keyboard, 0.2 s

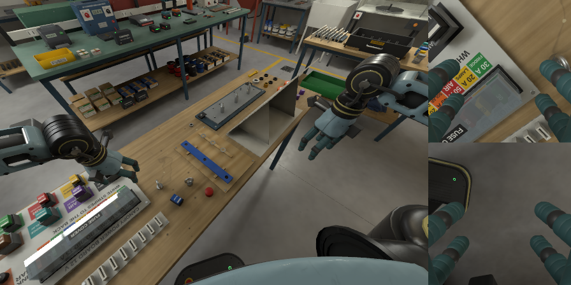R 305 380 300, 0 100 0, 87 0 50, 62, tips 19 -39 131, 19 39 131, -19 39 131, -19 -39 131. L -292 455 244, -3 99 15, 100 2 8, 71, tips 19 44 131, 19 -43 131, -19 -44 131, -19 44 131. Base. Head -16 50. Camera 1448, 0 77 64, 100 0 0

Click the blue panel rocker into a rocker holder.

L> d59 f1 s10 e12 x1
